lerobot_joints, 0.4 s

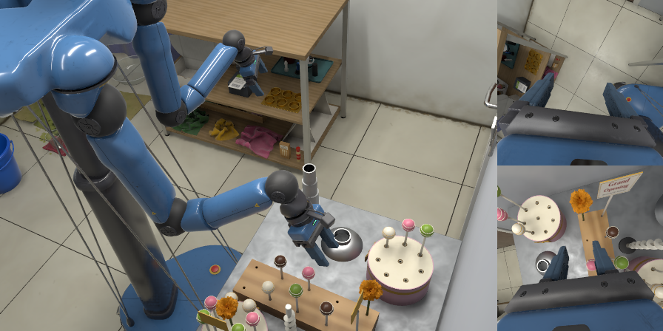R joints 4 7 115 -9 -95 -162, 547 -287 234, 44 -20 -87, -43 -90 -2, 46. L joints 53 -8 121 6 -91 121, 323 499 163, 30 23 -93, -8 -96 -27, 94. Torso joints 803. Base. Camera 537 -994 1290, -14 68 -72, 99 9 -11
{"right_j1.pos": 4.3, "right_j2.pos": 6.9, "right_j3.pos": 115.4, "right_j4.pos": -9.4, "right_j5.pos": -94.6, "right_j6.pos": -161.6, "right_grip.pos": 49, "left_j1.pos": 53.0, "left_j2.pos": -8.4, "left_j3.pos": 120.9, "left_j4.pos": 5.9, "left_j5.pos": -90.9, "left_j6.pos": 121.0, "left_grip.pos": 100, "t1.pos": 802.6, "forward.pos": 0.0, "left.pos": 0.0, "turn_left.pos": 0.0}

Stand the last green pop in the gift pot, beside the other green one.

{"right_j1.pos": 10.9, "right_j2.pos": -4.5, "right_j3.pos": 123.5, "right_j4.pos": -9.5, "right_j5.pos": -93.2, "right_j6.pos": -161.7, "right_grip.pos": 49, "left_j1.pos": 53.0, "left_j2.pos": -8.4, "left_j3.pos": 120.8, "left_j4.pos": 5.9, "left_j5.pos": -90.9, "left_j6.pos": 121.0, "left_grip.pos": 100, "t1.pos": 802.6, "forward.pos": 0.1, "left.pos": -0.1, "turn_left.pos": 0.0}
